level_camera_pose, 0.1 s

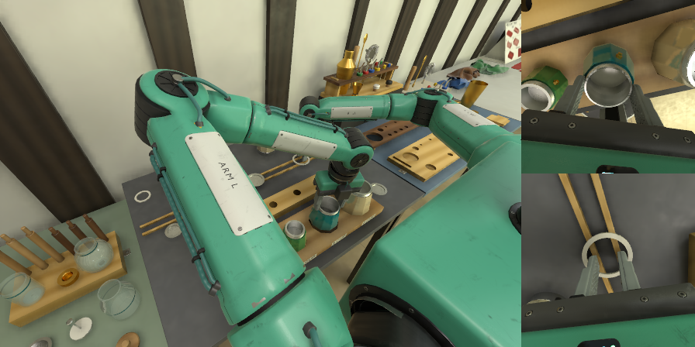R 170 590 752, 0 100 0, 44 0 -90, 26. L 195 511 430, -2 100 7, 99 1 14, 62. Base. Camera 619, 0 68 74, 100 0 0
R542647438500600500544500410026 L549628357498600507599501514062 B500500500

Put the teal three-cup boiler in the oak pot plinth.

R542649438500600500544501410026 L549629356498600508599500514052
